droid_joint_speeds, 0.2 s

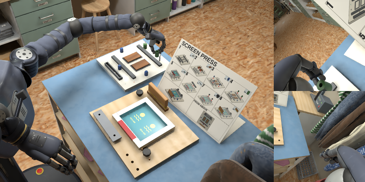R joints 121 59 -67 132 -80 105 -106, 361 -201 1199, 0 0 -100, 100 0 0, 96, tips 15 -12 123, 21 106 124, 4 106 125, -13 107 122, -28 104 102. L joints 74 73 -62 73 66 -67 28, 585 598 997, 0 -1 -100, -89 -46 1, 14, tips 15 -33 124, 23 -63 125, 6 -62 125, -10 -43 56, -22 -41 51. Torso joints 662. Base. Camera 659 -585 1933, -10 68 -72, 99 15 0

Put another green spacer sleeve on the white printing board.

[0.00, 0.00, 0.00, 0.00, 0.01, 0.00, 0.00, 0.00, 0.000, 0.000, 0.000, 0.000, 0.000, 0.000, 0.000, 0.000, 0.000, 0.000, 0.000, 0.000, 0.000, 0.000, 0.000, 0.19, -0.19, -0.28, -0.88, 0.30, 0.36, -0.66, 1.00, 0.000, 0.000, 0.000, 0.000, 0.000, 0.000, 0.000, 0.000, 0.000, 0.000, 0.000, 0.000, 0.000, 0.000, 0.000, -0.002, 0.000, 0.000, 0.00]
